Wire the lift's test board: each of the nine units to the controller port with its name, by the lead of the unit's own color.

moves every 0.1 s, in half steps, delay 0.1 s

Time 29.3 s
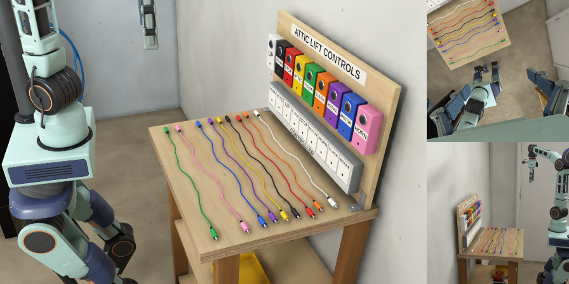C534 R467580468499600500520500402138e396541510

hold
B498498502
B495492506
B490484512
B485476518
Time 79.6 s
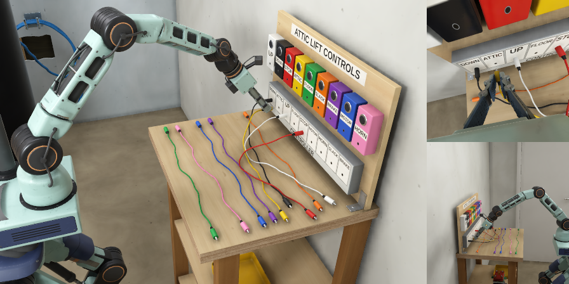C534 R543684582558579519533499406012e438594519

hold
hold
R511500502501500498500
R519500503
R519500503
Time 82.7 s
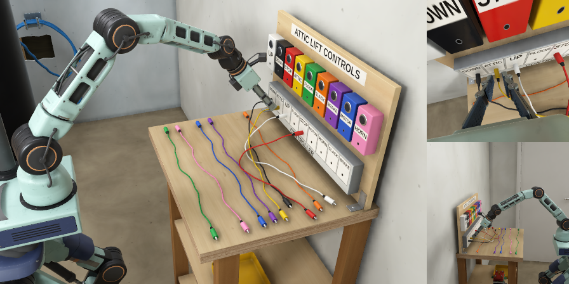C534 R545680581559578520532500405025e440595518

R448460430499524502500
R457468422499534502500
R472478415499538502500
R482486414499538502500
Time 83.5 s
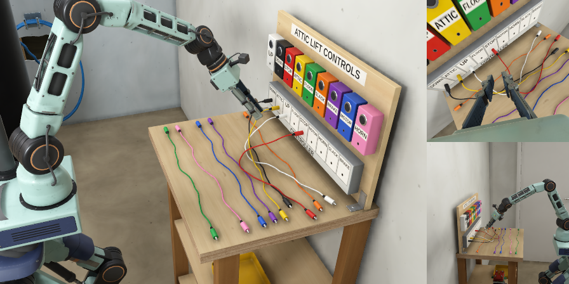C534 R532670546561579491486500401025e420580511

R508504410497538501500
R511508409497536501500
R511510409500536500500
R511510409500538500500
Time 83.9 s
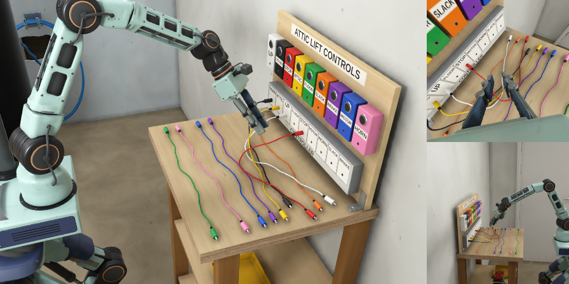C534 R534671527556579474459499409024e421580511

R514512409500538500500
R514516412499536502500
R514518412499536502500
R514522412500538500500
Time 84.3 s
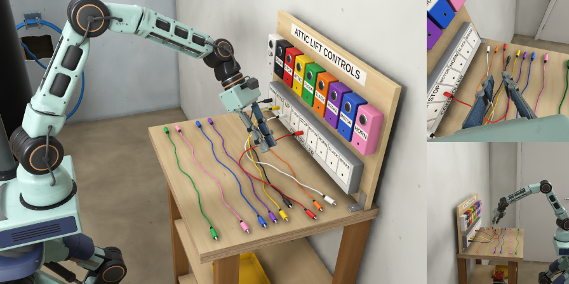C534 R537674507546579460436499423024e426583512

R516528413498538499500
R517532415498536499500
R516538417500530500500
R514544423500518500500e540524486
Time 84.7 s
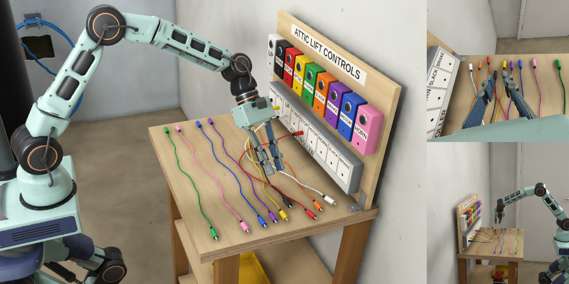C534 R540680488534579448417499444025e435589513

R513546437500508500500
R509544453
R506536468
R506526480498500499500
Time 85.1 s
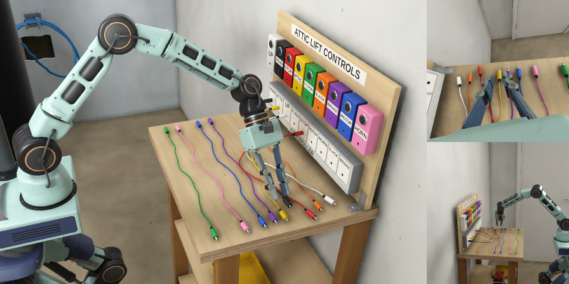C534 R542690476530579447414499449025e442594511

R504514491
R501506498
hold
hold
hold
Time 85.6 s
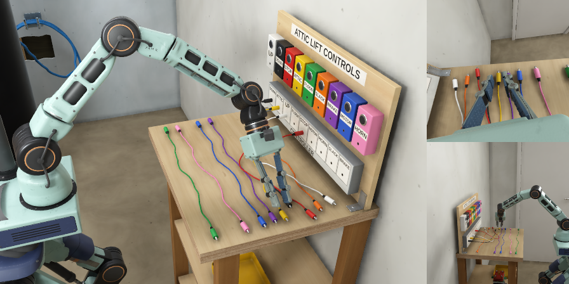C534 R543693474530579446414499449025e444595511

R500500500
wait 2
R507502500500510500500
R513506499500518500500
R514510500500520500500
R508510498500520500500
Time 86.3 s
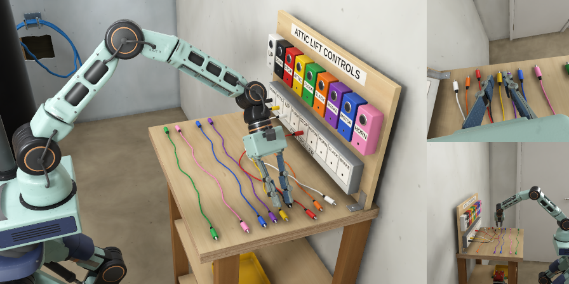C534 R545693474527579444411499455025e447598511

R506512499500514500500
R503514499500508500500
R502514501500504500500
R500518500
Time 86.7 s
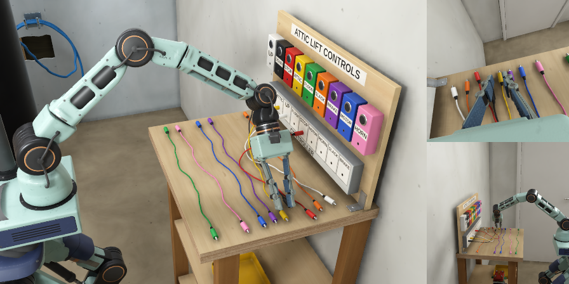C534 R546696474520579442406499465025e452603513

R500520500
R500518500
R500516500
R500512500
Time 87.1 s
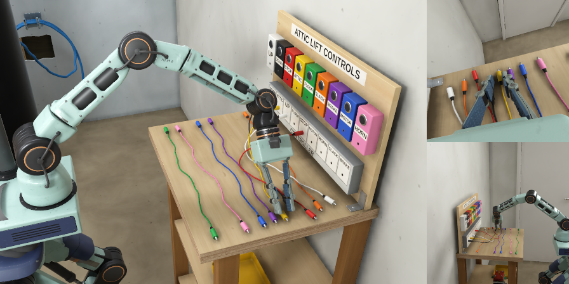C534 R546700474520579442406499466025e453605513

R500506500
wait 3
R500506500
hold
hold
R500506500500500500490
R500506500500500500490
